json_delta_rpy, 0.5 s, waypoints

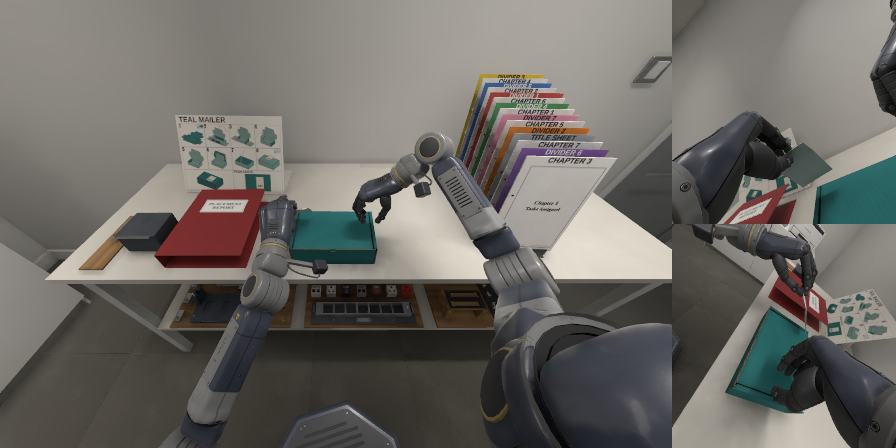R 535 -228 943, 0 1 -100, 38 92 1, 24, tips 15 27 124, 21 66 126, 4 66 125, -12 67 122, -27 69 109. L 575 -21 986, 83 -26 -49, -49 7 -87, 0, tips 15 -41 123, 20 -52 125, 4 -52 124, -12 -47 121, -27 -50 110. Base. Head -14 44. Camera 113 -21 1372, 69 -18 -70, -25 -97 0

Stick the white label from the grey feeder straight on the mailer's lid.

{"right": {"position": {"x": 26.2, "y": -56.7, "z": 2.3}, "rotation": {"roll": -0.2, "pitch": 0.4, "yaw": 7.1}, "thumb": {"thumb_x": 0.1, "thumb_y": -0.3, "thumb_z": 0.1}, "index": {"index_x": 0.0, "index_y": 0.8, "index_z": 0.3}, "middle": {"middle_x": 0.0, "middle_y": 0.1, "middle_z": -1.1}, "ring": {"ring_x": 0.0, "ring_y": -0.1, "ring_z": 0.0}, "little": {"little_x": 0.1, "little_y": -0.2, "little_z": 0.0}}, "left": {"position": {"x": -17.3, "y": -121.5, "z": -3.7}, "rotation": {"roll": -1.8, "pitch": -3.0, "yaw": 0.2}, "thumb": {"thumb_x": 0.0, "thumb_y": -10.0, "thumb_z": -4.0}, "index": {"index_x": 0.0, "index_y": 8.2, "index_z": -3.5}, "middle": {"middle_x": 1.0, "middle_y": 6.0, "middle_z": -4.0}, "ring": {"ring_x": 0.7, "ring_y": -0.2, "ring_z": -1.0}, "little": {"little_x": -0.1, "little_y": -0.8, "little_z": 0.0}}, "base": {"forward": 0.6, "left": 0.0, "turn_left": 0.0}, "head": {"pan": 0.1, "tilt": 0.0}}
